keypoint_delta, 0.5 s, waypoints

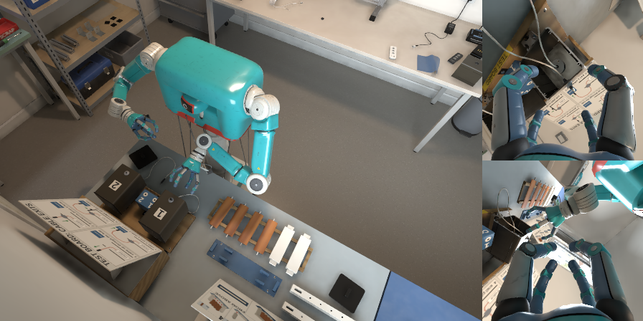R -371 1049 780, 80 13 -59, 0 -98 -21, 30, tips 0 -21 123, 22 0 123, 0 22 123, -21 0 123. L -239 1156 585, -46 45 -77, 86 -1 -52, 98, tips 0 56 124, 54 0 123, 0 -55 124, -56 0 123. Base. Camera 1337, 1 85 53, 100 -2 0

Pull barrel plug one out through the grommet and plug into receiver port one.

R500500500500495498500504500i500500500m500500500r500500500 L476443458501569561554568530t500487500i478500500m500521500r521500500 B500500500
